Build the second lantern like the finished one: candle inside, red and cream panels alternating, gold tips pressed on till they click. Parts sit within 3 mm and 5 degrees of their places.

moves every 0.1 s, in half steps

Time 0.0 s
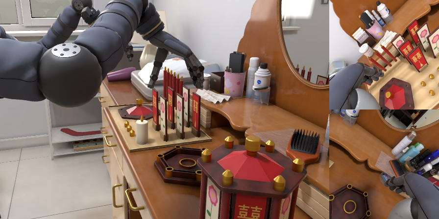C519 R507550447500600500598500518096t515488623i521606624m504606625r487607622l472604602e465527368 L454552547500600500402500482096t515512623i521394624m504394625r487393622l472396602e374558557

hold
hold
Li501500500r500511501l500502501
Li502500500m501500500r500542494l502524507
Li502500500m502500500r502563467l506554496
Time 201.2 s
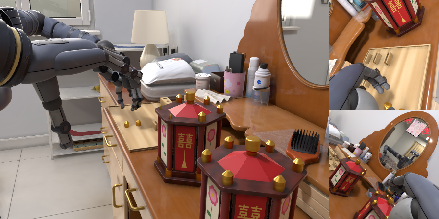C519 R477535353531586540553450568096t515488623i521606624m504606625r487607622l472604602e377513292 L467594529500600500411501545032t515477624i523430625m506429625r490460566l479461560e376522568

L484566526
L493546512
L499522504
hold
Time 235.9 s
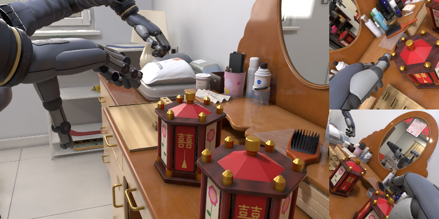C519 R477535353531586540553450568096t515488623i521606624m504606625r487607622l472604602e377513292 L488542488500600500402500519000t564404580i522432598m505429604r487434599l469441585e417501559

hold
hold
hold
hold
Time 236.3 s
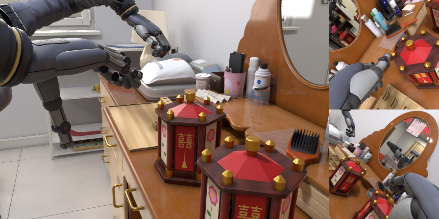C519 R477535353531586540553450568096t515488623i521606624m504606625r487607622l472604602e377513292 L488542488500600500402500519000t564404580i522432598m505429604r487434599l469441585e417501559

done
